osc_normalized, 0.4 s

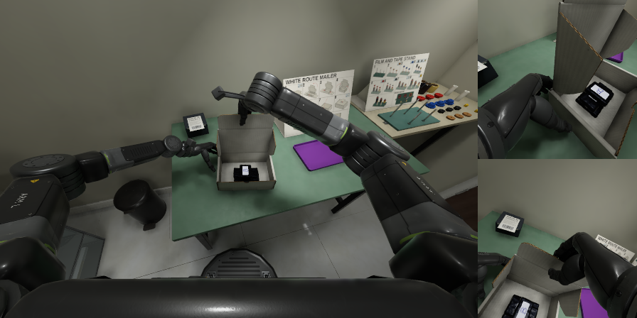R 548 -10 279, 17 14 -98, 98 2 17, 14, tips 15 25 124, 21 54 125, 4 53 125, -12 57 122, -28 90 109. L 517 93 61, -26 -59 -77, -91 40 0, 89, tips 15 5 125, 21 -98 125, 4 -99 125, -13 -99 121, -27 -96 107. Base. Head 0 52. Camera 72 1 645, 62 0 -79, 0 -100 0

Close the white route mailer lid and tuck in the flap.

[-0.131, -0.005, -0.022, -0.006, -0.405, -0.003, 0.91, 0.001, 0.035, 0.004, 0.000, -0.012, 0.005, 0.000, 0.013, 0.002, 0.000, -0.023, 0.005, 0.000, 0.000, 0.000, 0.000, 0.000, 0.000, 0.000, 0.000, 0.000, -0.84, 0.000, 0.000, 0.000, 0.000, 0.000, 0.000, 0.000, 0.000, 0.000, 0.000, 0.000, 0.000, 0.000, 0.000, 0.000, 0.000, 0.000, 0.000, 0.000, 0.000]
